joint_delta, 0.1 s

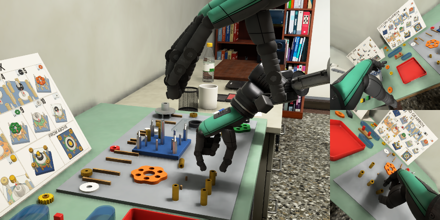R joints 77 39 -68 132 -143 97 -107, 461 -42 54, 0 0 -100, 99 10 0, 15, tips 15 26 124, 15 68 126, 6 43 74, -10 40 66, -21 39 59. L joints 116 82 -54 126 93 -100 43, 423 292 307, 0 0 -100, -100 0 0, 96, tips 15 12 123, 21 -106 124, 4 -106 125, -13 -107 122, -28 -104 102. Torso joints 131. Base. Camera 401 732 408, 21 -94 -28, -98 -22 1

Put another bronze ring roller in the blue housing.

R488507486499483482500501t500500500i500500500m500500500l500500500 B500500500
